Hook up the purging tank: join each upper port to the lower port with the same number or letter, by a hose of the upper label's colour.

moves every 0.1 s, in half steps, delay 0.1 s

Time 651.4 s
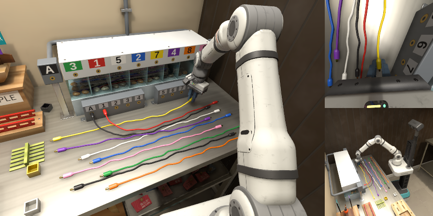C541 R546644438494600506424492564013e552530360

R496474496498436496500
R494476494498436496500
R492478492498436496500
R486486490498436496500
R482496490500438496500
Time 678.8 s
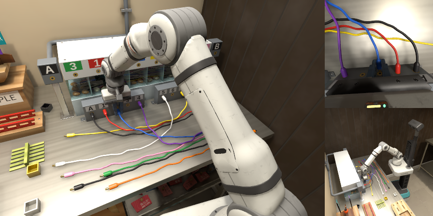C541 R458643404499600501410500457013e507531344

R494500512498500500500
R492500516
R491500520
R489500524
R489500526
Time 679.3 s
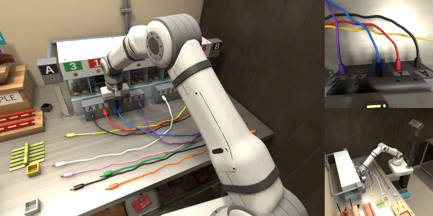C541 R456643407500600498409499458013e506535346

R487500528
R485500530
R485500530
hold
R494500512
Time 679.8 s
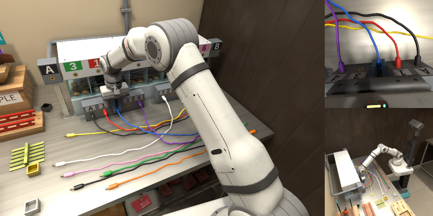C541 R456643408501600496409500458013e505538348

R500500500
R502500496
hold
hold
R502498496500500500510
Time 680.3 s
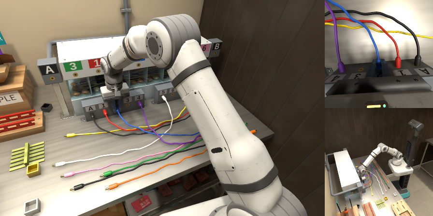C541 R456643409499600500409499458013e506535347

R502498496500500500508
hold
hold
R500498500
R504486496498500498500
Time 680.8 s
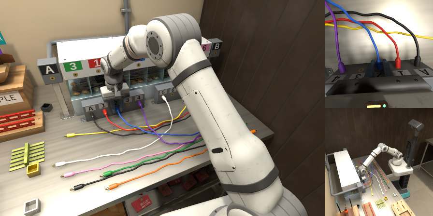C541 R456643408499600500409499458021e506535346

R514470492
R544462487498508500500
R574462482500520500500
R600472483500528500500
R612484485500534500500
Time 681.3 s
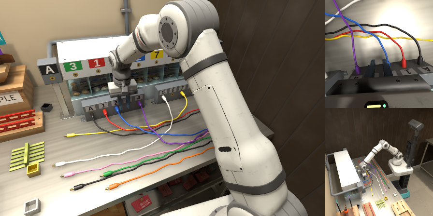C541 R465636406500600499407499464021e512527343

R616496487500540500500
R616500489500542498500
R614504489500544498500
R612504491500546500500
R610504491500546500500
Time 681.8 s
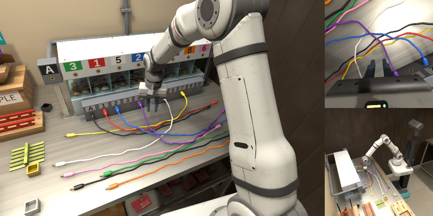C541 R499635403499600499400499505021e528516339

R610506491502546498500
R610506491502546498500
R610504491500548498500
R610504491500548498500
R612506491500544498500
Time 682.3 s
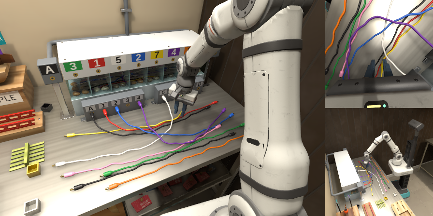C541 R529636401499600500412499548021e543511337

R614506491500542498500
R614508491500542500500
R612510491502538500500
R606514491500534498500
R590520494500526498500
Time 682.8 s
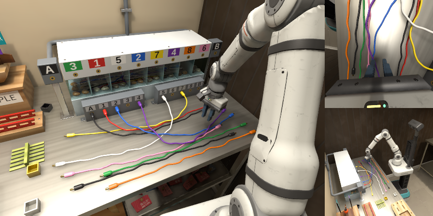C541 R560639399499600501437498577021e557510336

R570524496500518498500
R542524497500510498500
R520524497500504498500
R506516500
hold
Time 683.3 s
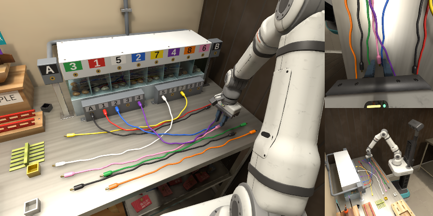C541 R574645398500600501447499585021e564513340

hold
hold
R500512498512496510500
R502522496524492515500
R504526494518496512500
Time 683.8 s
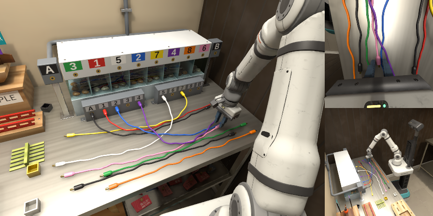C541 R573647398495600507445492583021e565513340

R502526498508498504500
R498520500
R500510500500500500479
hold
hold
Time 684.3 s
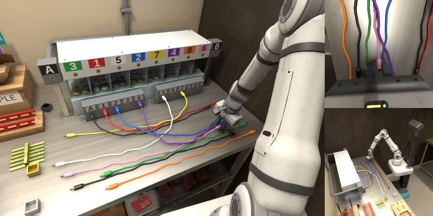C541 R574652398492599513444485582015e568514342

hold
R500498500
R498486502500498500500
R492470506500492498500
R478454515498480498500
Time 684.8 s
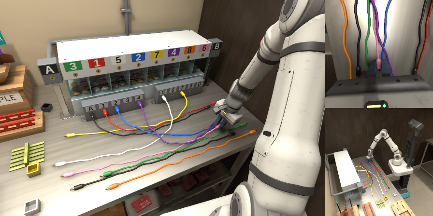C541 R574651398492599513444485581013e568514341

R461446525496464498500
R445450537496452496500
R435464546496444496500
R431478548496440496500
R433488548496438496500
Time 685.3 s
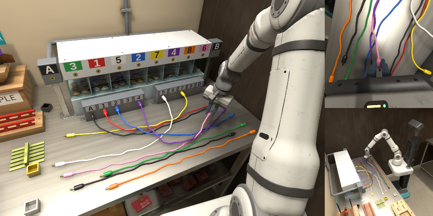C541 R560638407492599506415490552013e561511338

R433496546498438496500
R433498548500438494500
R433500550500438494500
R433504550500440494500
R433508552500442496500
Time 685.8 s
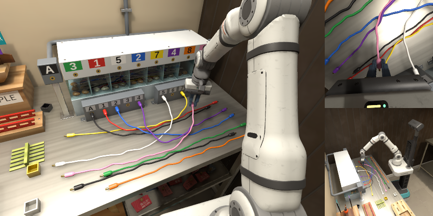C541 R541637420496600501400496496013e551518347

R435510554502446496500
R445514553502458496500
R457518547502472498500
R473518537502486500500
R485514524
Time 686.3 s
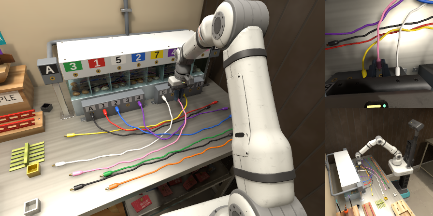C541 R527641432500600500409500459013e542528357

R494506512
R498502502500500500500
hold
hold
R500498506
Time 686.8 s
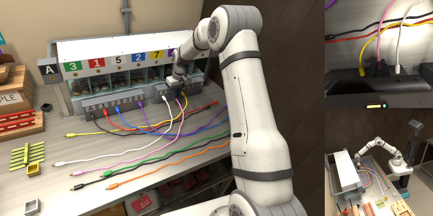C541 R525643435500600501410500457013e541531359

R498498510498498500500
R494500512
R492500514
R492498518
R491500520
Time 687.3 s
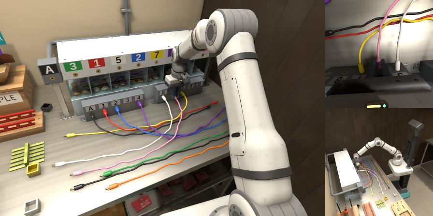C541 R524642438500600500410500457013e540533361

R489500526
R487500528
R487500530
R485500532
R485502534
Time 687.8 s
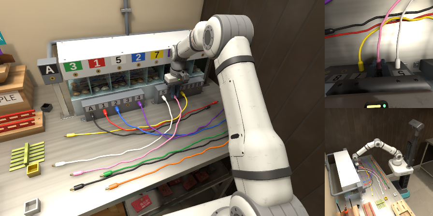C541 R523642439501600496410499457013e539537363

hold
R494500512
R502500498
R502500494
hold
